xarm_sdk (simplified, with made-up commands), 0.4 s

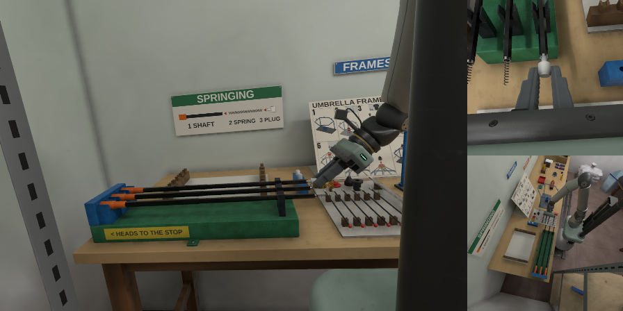R 361 149 77, -3 76 -65, 100 4 0, 13. Camera -229 264 289, 96 15 -22, 13 -99 -9
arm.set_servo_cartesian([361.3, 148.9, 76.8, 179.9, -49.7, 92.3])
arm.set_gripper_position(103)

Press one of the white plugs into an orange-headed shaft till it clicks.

arm.set_servo_cartesian([360.4, 165.4, 77.2, 179.8, -49.8, 92.3])
arm.set_gripper_position(0)
